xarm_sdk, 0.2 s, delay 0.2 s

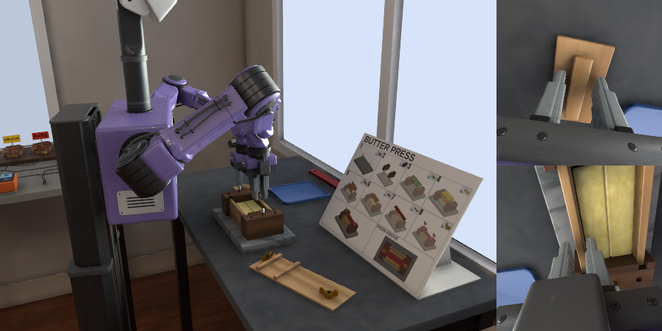R 370 60 91, 0 0 -100, -97 -23 0, 19. L 361 307 27, -1 0 -100, 97 23 -1, 34. Base. Camera 163 -1246 651, 13 93 -33, 99 -14 -3
right.set_servo_cartesian([370.0, 60.4, 91.4, -180.0, 0.0, -76.8])
right.set_gripper_position(171)
left.set_servo_cartesian([360.6, 306.6, 26.7, -179.5, -0.1, 103.3])
left.set_gripper_position(311)
base.move(0.0, 0.0, 0.0)

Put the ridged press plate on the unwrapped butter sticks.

right.set_servo_cartesian([369.6, 60.3, 123.0, -180.0, 0.0, -76.8])
left.set_servo_cartesian([359.6, 306.3, 19.9, -179.7, 0.0, 103.1])
